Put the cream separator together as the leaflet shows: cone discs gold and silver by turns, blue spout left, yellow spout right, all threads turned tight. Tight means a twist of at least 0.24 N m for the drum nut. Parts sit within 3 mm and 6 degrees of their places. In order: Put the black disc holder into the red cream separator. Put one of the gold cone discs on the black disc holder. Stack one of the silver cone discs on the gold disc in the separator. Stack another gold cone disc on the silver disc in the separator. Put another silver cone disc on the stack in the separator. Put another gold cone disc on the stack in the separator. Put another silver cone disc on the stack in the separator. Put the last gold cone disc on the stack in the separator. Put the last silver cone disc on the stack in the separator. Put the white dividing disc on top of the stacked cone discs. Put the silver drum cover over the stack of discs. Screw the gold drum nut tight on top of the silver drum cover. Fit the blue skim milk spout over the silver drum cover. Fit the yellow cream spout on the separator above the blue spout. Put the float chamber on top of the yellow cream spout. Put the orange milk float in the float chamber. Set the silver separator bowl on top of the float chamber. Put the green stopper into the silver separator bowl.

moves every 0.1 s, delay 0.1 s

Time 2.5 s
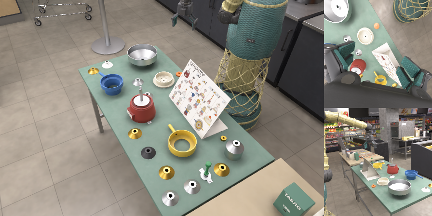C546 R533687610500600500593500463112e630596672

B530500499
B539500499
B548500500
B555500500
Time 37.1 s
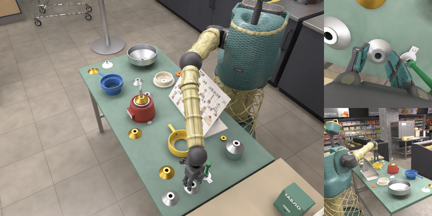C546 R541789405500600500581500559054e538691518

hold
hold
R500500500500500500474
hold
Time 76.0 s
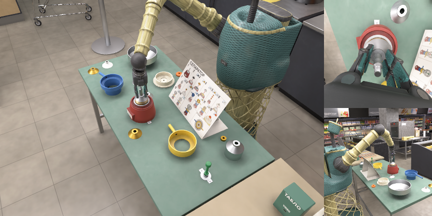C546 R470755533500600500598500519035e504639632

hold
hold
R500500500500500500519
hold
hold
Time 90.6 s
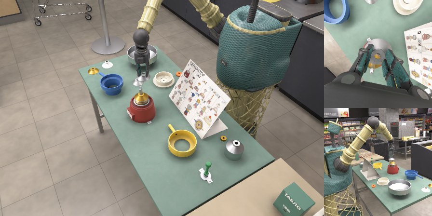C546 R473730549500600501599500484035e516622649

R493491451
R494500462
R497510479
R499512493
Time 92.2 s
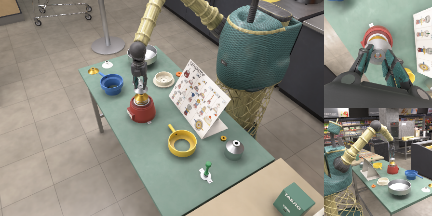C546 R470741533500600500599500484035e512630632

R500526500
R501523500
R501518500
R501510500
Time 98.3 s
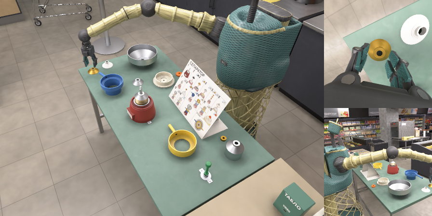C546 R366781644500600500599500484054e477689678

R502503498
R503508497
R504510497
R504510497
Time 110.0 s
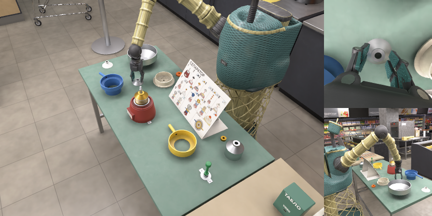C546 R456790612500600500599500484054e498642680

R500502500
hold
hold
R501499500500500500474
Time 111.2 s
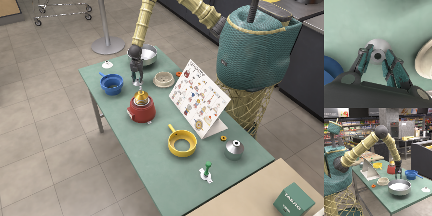C546 R456789611500600500599500484036e498641680

R501464494e512487513
R503455487
R504454478
R505456470
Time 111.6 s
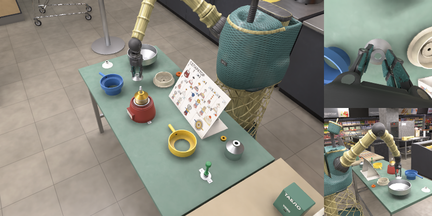C546 R457771606499600500599501484036e504634683

R506459464
R506463461e507489484
R507467458
R507470456
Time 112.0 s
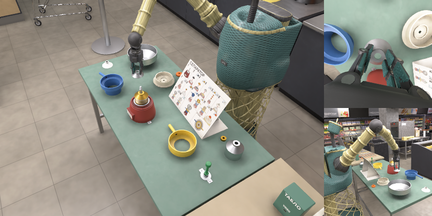C546 R460755590500600500599501484036e509628675

R508471454
R508472454
R508472454
R508473454e504497473
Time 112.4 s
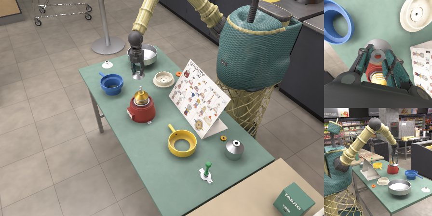C546 R464743570500600501599500484036e512624662

R508473453
R507473454
R507472454
R508475454
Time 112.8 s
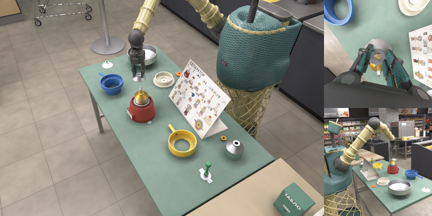C546 R467731550500600501599500484036e515623648

R508485454
R507497458499500500500e499508469
R504509473
R501515490
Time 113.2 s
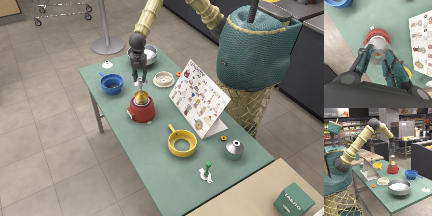C546 R470728533500600501599500484036e515625635

R501511499
R501505500
R500502500
R500501500
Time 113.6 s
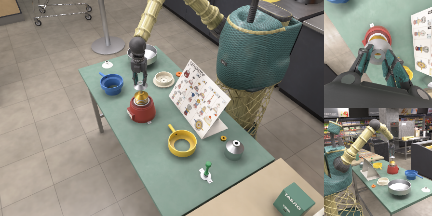C546 R470732533500600500599500484036e515626634

hold
hold
R501509500
R500520500
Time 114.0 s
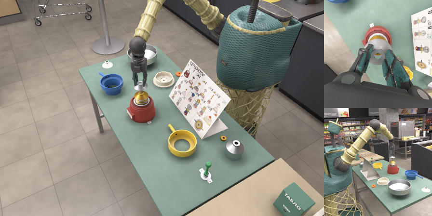C546 R470733533500600500599500484036e514627634

R500529500
R500530499
R501527499
R501521500
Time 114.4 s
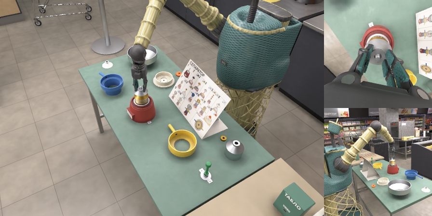C546 R470745533500600500599500484036e512631630

R500513500
R500507500
hold
hold
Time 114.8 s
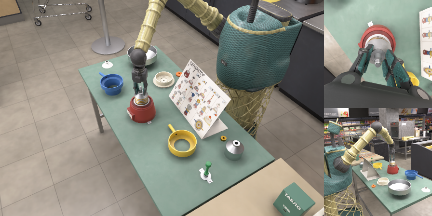C546 R470749533500600500599500484036e511632629

R500500500
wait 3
R500500500500500500518
hold
hold
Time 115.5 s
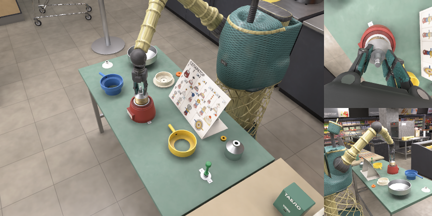C546 R470749533500600500599500484053e511632629

hold
R500495500
R500486500
R499475503
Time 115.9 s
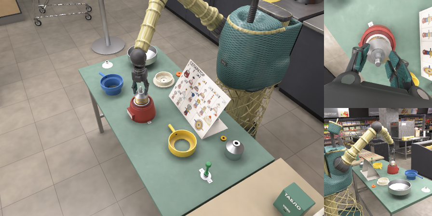C546 R470747533500600500599500484054e512631630

R496464510
R489462520
R481473533
R475488543e492498537
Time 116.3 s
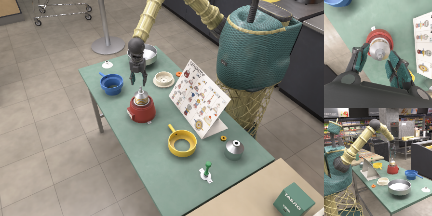C546 R465732541499600499599501484054e514625640

R473502546e489504537
R472509546e489506534
R473514546e489508532
R474516545501500500488
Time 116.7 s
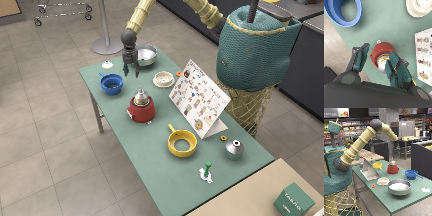C546 R453735561500600499599500484054e509628656

R474517545
R474517544
R474517545e490512531
R474517546
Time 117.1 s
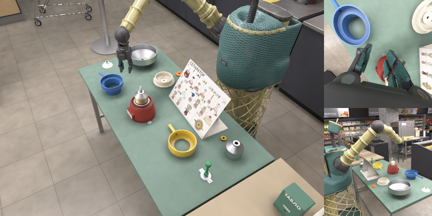C546 R442743581500600500599500484042e504632668

R474517545
R474517544
R474516544e493515528
R474516546
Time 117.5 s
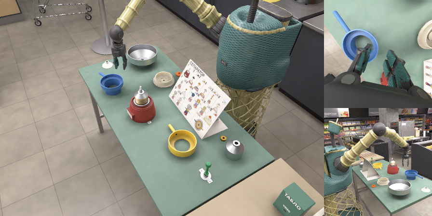C546 R430750600500600500599500484042e500638680

R474517546
R474517545
R474517544e493518525
R474517545e493520525
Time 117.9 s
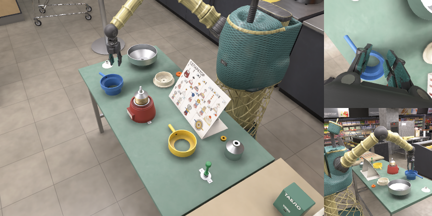C546 R418758620500600500599500484042e497646691

R474517545
R474517545
R474516544
R474516545
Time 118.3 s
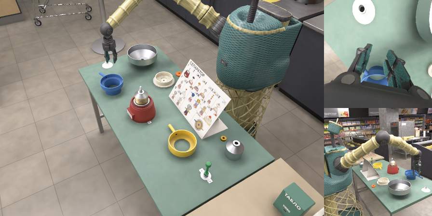C546 R406765639501600500599499484042e495654700

R474517545e495523519
R475517544
R476517543
R480517535
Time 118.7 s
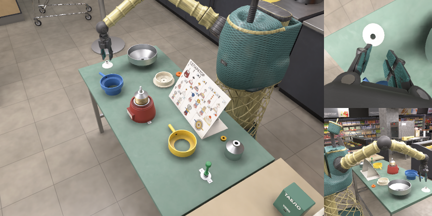C546 R395773658501600500599499484042e492664707

R488517521
R495514508
R499508502
R500502500
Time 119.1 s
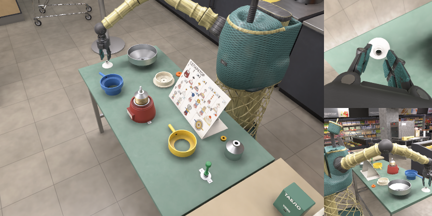C546 R391779664500600500599499484042e490669707

hold
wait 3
R501499499
hold
hold
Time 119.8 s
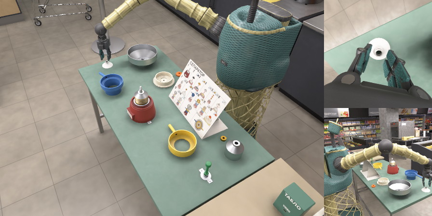C546 R391779664500600500599500484042e490669707

R501503498
R502507497
R503510497
R503510498
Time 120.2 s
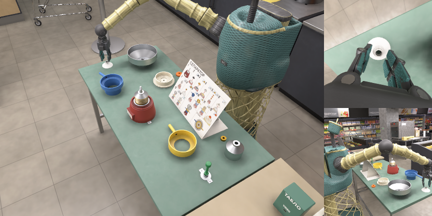C546 R392782663500600500599500484042e489670707

R502511499
R501512500e497508502
R500510500
R500505500
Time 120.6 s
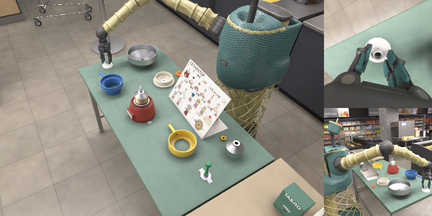C546 R392787663500600500599500484042e488672707

R501501499
hold
R501499499500500500470
hold
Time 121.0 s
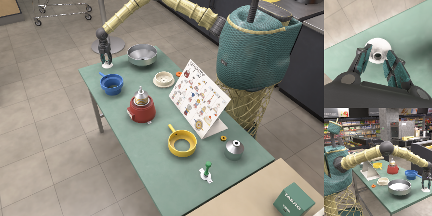C546 R392788663500600500599500484037e488672707

hold
hold
R500499500
hold
hold
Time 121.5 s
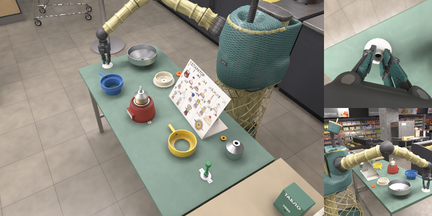C546 R392788663500600500599500484021e488673706

hold
R501493499
R501483498
R505472492500498500500
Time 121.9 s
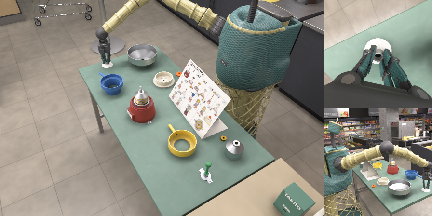C546 R392785663500600500599500484021e489671707

R511465482500496500500
R517464471500492500500
R522470462500488500500e508480496
R525477457500485500500e507483494
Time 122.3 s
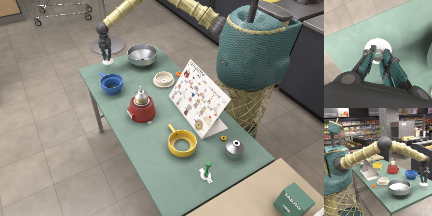C546 R399771652500600500600500496021e493661706

R526480456500484500500e505484490
R526481455500484499500e504485489
R526481454500484499500e503486488
R526482455500483500500e503486486
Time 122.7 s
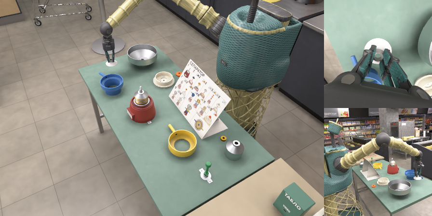C546 R410763633500600500598500520021e495654701

R527482455500483500500e503487486
R527481455500484499500e502489485
R527481455499484499500
R526482455499484500500
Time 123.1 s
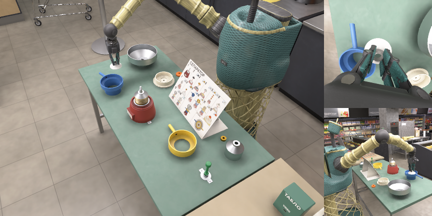C546 R422755614500600500590500543021e496649695

R526481455500483500500
R526481455500483500500e501491480
R526482455500484499500e500493481
R526482456499484499500e500493479
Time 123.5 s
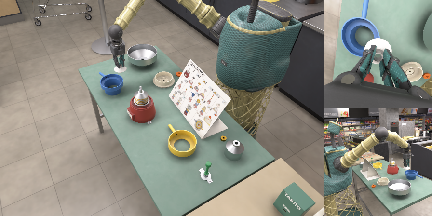C546 R433747595500600501577500564021e497644686

R526482455499484500500e501492478
R526482455500484500500e501493477
R527481455500483500500
R526482456500483500500
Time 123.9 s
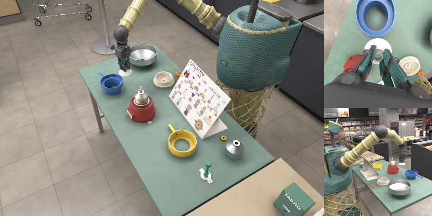C546 R445740576500600500558500581021e498641675

R526482456499484500500
R526482455499484499500e501497474
R526482455500484500500e501498472
R526482456500484500500
